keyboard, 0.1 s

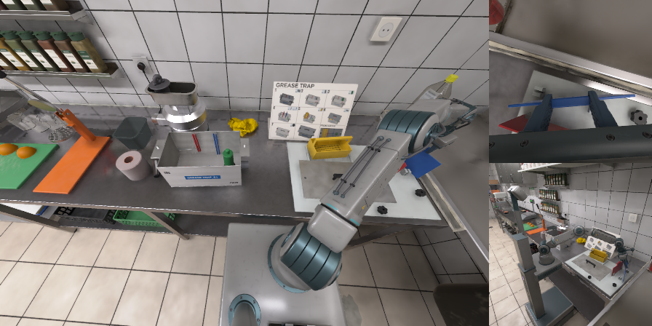R 797 553 491, 41 90 13, 32 0 -95, 50. Base. Head 3 54. Camera 706, 0 81 58, 100 0 0

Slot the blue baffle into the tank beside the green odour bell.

> r6 x10
